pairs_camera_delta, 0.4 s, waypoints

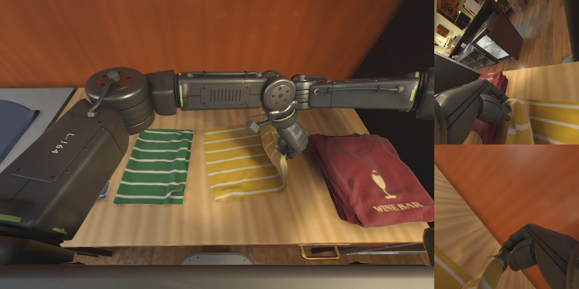R 173 -163 642, 0 28 96, -21 -94 27, 0, tips 11 40 101, 18 46 105, 8 49 106, -10 41 102, -23 43 92. L 185 23 511, 0 42 91, -78 -57 26, 0, tips 13 -45 100, 18 -48 106, 4 -33 102, -11 -38 102, -23 -39 91. Base. Head 0 54. Camera 1402, 0 -58 -82

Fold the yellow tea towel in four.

R: position x=-44 y=+11 z=+4 rotation rx=-1.9 ry=-0.1 rz=-0.7 thumb thumb_x=+7 thumb_y=+31 thumb_z=-22 index index_x=-2 index_y=-22 index_z=-12 middle middle_x=-3 middle_y=-14 middle_z=-8 ring ring_x=+0 ring_y=+1 ring_z=+1 little little_x=+0 little_y=+0 little_z=+0 | L: position x=-27 y=+10 z=+6 rotation rx=-2.2 ry=-7.1 rz=-15.1 thumb thumb_x=+6 thumb_y=-27 thumb_z=-22 index index_x=-3 index_y=+26 index_z=-14 middle middle_x=+1 middle_y=+6 middle_z=-4 little little_x=+0 little_y=-1 little_z=+0 | base forward=+0 left=+0 turn_left=+0.0 | head pan=-0.1 tilt=+0.0
